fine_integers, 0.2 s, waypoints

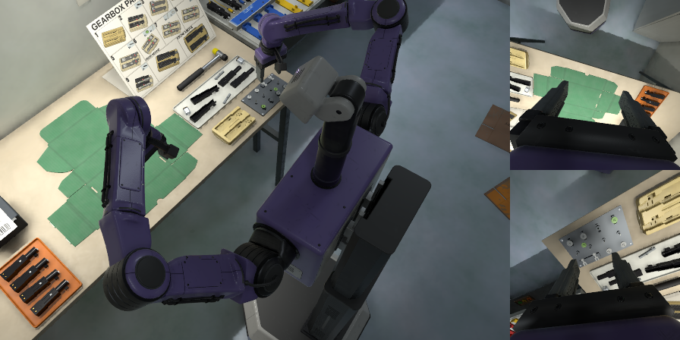R 460 -391 104, 6 -3 -100, 39 92 -1, 61. L 427 189 310, 0 0 -100, 0 100 0, 94. Base. Camera -108 499 1260, 29 -41 -86, -82 -57 0
46040,-39074,10422,6116,30141,-316,6065,42726,18919,30958,11,-31415,4,9400,0,0,0

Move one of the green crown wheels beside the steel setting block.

45272,-41363,6979,13844,26407,-1296,3164,42734,18935,30938,11,-31417,2,9400,0,0,-5
